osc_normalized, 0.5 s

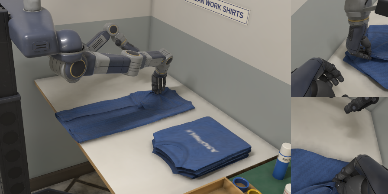R 652 43 840, -9 -19 -98, 41 89 -21, 0, tips 15 51 121, 23 55 127, 4 43 124, -13 47 122, -28 49 109. L 599 186 938, 5 -3 -100, -91 40 -6, 28, tips 15 -26 124, 21 -69 125, 4 -70 125, -12 -71 122, -28 -72 109. Base. Camera -320 -1288 1692, 50 73 -47, 84 -53 7

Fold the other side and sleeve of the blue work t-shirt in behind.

[0.000, 0.000, 0.000, 0.000, 0.000, 0.000, 0.99, 0.000, 0.000, 0.000, 0.000, 0.000, 0.000, 0.000, 0.000, 0.000, 0.000, 0.000, 0.000, 0.000, 0.000, 0.000, -0.063, -0.072, -0.141, -0.062, -0.111, -0.292, 0.36, 0.000, 0.016, 0.000, 0.000, -0.009, 0.000, 0.000, 0.000, 0.000, 0.000, 0.000, 0.000, 0.000, 0.000, 0.000, 0.000, 0.000, 0.000]
